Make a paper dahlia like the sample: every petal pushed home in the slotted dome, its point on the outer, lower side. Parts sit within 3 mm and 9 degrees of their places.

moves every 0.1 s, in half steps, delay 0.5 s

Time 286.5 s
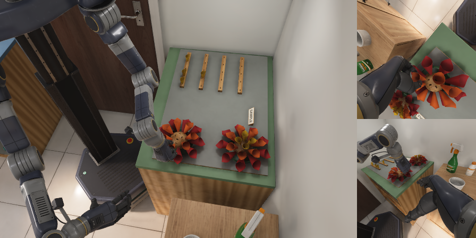C555 R429719323496572569598490516096t515488623i521606624m504606625r487607622l472604602e363691344 L480737380544567560507431572005t515467624i515438625m506455563r490457556l478458551e453701441

L500500506494502502500
L502502508
L502504508
hold
L499502504
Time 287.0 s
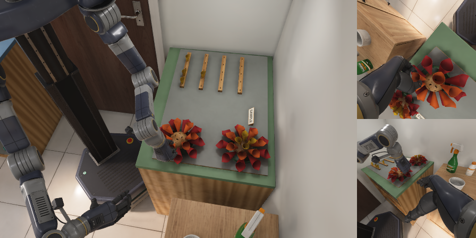C555 R429719323496572569598490516096t515488623i521606624m504606625r487607622l472604602e363691344 L480737380544567560507431572005t515467624i515438625m506455563r490457556l478458551e453701441

hold
hold
hold
L499500502
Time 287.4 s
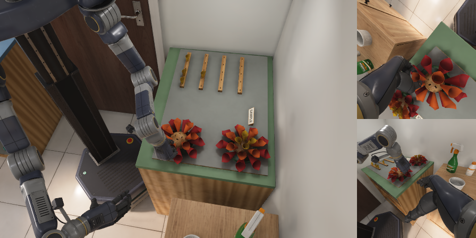C555 R429719323496572569598490516096t515488623i521606624m504606625r487607622l472604602e363691344 L480738382544569558508433573005t515467624i515438625m506455563r490457556l478458551e452702443

L499502502
L499504502
L501504504
L502504508
L503506510
